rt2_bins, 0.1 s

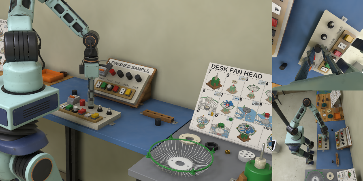R 413 10 60, 0 0 -100, -72 -69 0, 28. Base. Camera -806 -987 704, 79 50 -35, 54 -84 5

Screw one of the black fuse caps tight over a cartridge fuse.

0 128 128 128 128 128 128 182 128 128 128
